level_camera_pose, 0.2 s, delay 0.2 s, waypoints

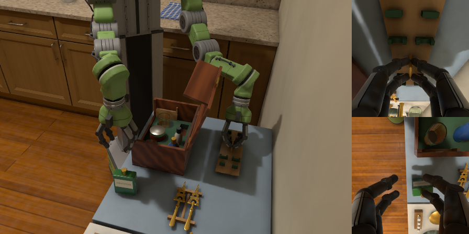R -159 637 691, -1 100 1, 97 1 -25, 47, tips 18 -31 147, 18 32 147, -18 31 147, -18 -32 147. L 239 743 818, -10 93 -36, 96 0 -27, 0, tips 18 8 147, 18 -7 147, -18 -7 146, -18 8 146. Base. Camera 1570, 2 61 79, 100 -3 0
R460659423499600501597501475047t500500500i500500500m500500500r500500500 L560686455490593464596500473000t500500500i500500500m500500500r500500500 B500500500

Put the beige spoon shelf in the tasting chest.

R460659423499600501597501475046 L563676470504592462599490487000t500483491i500524487m500521489r500479489 B500499501
